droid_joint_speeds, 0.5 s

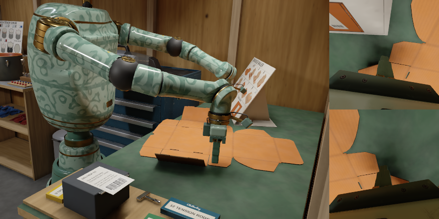R joints 80 24 -84 50 105 -97 53, 615 -254 35, -1 -5 -100, 5 -100 5, 0. L joints 87 16 -103 47 118 -88 56, 613 185 33, -2 3 -100, -4 -100 -3, 0. Torso joints 328. Base. Camera 636 -1110 450, -21 93 -29, 97 23 3

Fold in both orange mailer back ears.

[-0.06, -0.07, 0.01, -0.15, -0.06, 0.09, -0.10, 1.00, -0.09, -0.07, 0.02, -0.15, -0.05, 0.06, -0.09, 1.00, 0.000, 0.000, 0.000, 0.000]
